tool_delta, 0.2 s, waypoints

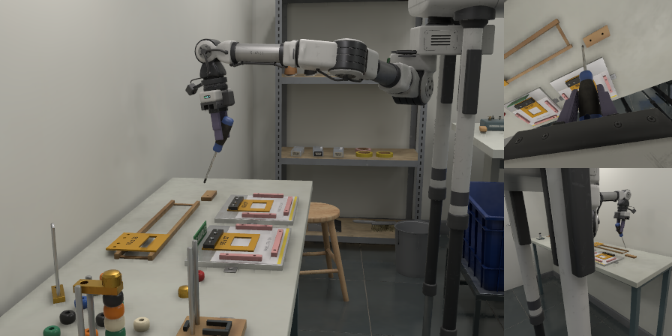R -83 231 1507, 13 99 -7, 37 1 93, 33. Base. Camera 425, 0 21 98, 100 1 0

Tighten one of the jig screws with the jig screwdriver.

R476475490510480534467 B500500500
